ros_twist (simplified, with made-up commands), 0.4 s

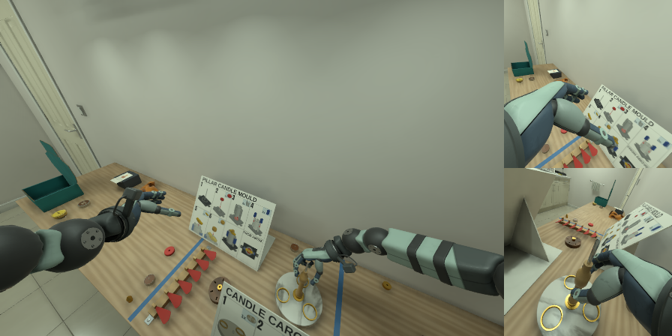R 449 -143 152, -46 25 -85, 49 87 -1, 38, tips 13 14 104, 20 65 105, 6 65 105, -8 34 55. L 455 251 440, 63 -55 -55, -66 -75 0, 81, tips 13 10 103, 18 -89 104, 3 -89 105, -11 -90 102. Base. Camera 144 7 746, 85 7 -51, 8 -100 0

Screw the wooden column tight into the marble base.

right_twist: {linear: {x: -0.002, y: 0.007, z: 0.000}, angular: {x: 0.00, y: -0.01, z: 2.02}}
right_gripper: {position: 0.038}
right_thumb: {thumb_x: 0.000, thumb_y: 0.000, thumb_z: 0.000}
right_index: {index_x: 0.000, index_y: 0.000, index_z: 0.000}
right_middle: {middle_x: 0.000, middle_y: 0.000, middle_z: 0.000}
right_ring: {ring_x: 0.000, ring_y: 0.000, ring_z: 0.000}
left_twist: {linear: {x: 0.000, y: 0.002, z: 0.000}, angular: {x: 0.00, y: 0.00, z: 0.00}}
left_gripper: {position: 0.081}
left_thumb: {thumb_x: 0.000, thumb_y: 0.000, thumb_z: 0.000}
left_index: {index_x: 0.000, index_y: 0.000, index_z: 0.000}
left_middle: {middle_x: 0.000, middle_y: 0.000, middle_z: 0.000}
left_ring: {ring_x: 0.000, ring_y: 0.000, ring_z: 0.000}
cmd_vel: {linear: {x: 0.000, y: 0.000}, angular: {z: 0.000}}
